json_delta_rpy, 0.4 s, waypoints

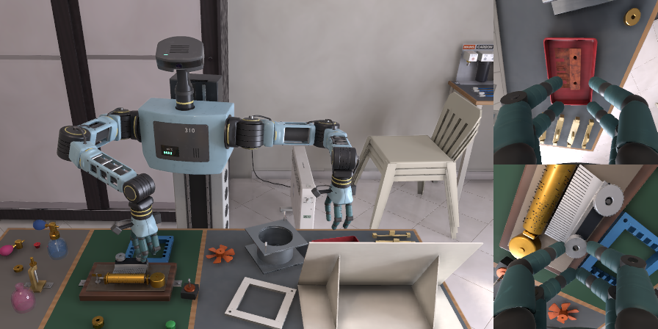R 488 -5 881, 1 0 -100, -73 -68 0, 21, tips 18 -18 131, 19 19 131, -19 7 127, -19 -6 127. L 275 551 920, 0 0 -100, -94 -35 0, 31, tips 19 23 131, 19 -24 131, -19 -23 131, -19 23 131. Base. Camera 1536 478 1733, -88 -15 -45, -17 99 0

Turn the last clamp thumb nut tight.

{"right": {"position": {"x": 17.5, "y": 3.9, "z": 0.3}, "rotation": {"roll": 0.0, "pitch": 0.1, "yaw": -57.3}, "grip": 0.06, "thumb": {"thumb_x": 0.0, "thumb_y": 9.0, "thumb_z": -2.0}, "index": {"index_x": 0.0, "index_y": -14.4, "index_z": -4.9}, "middle": {"middle_x": 0.0, "middle_y": 1.4, "middle_z": 0.3}, "ring": {"ring_x": 0.0, "ring_y": -0.7, "ring_z": -0.4}}, "left": {"position": {"x": 0.2, "y": -0.1, "z": 0.0}, "rotation": {"roll": -0.1, "pitch": 0.0, "yaw": -0.5}, "grip": 0.27, "thumb": {"thumb_x": 0.0, "thumb_y": -0.4, "thumb_z": -0.1}, "index": {"index_x": 0.0, "index_y": 0.3, "index_z": 0.4}, "middle": {"middle_x": 0.0, "middle_y": -0.8, "middle_z": -0.1}, "ring": {"ring_x": 0.0, "ring_y": -0.5, "ring_z": -0.1}}, "base": {"forward": 0.2, "left": 0.2, "turn_left": 0.0}}
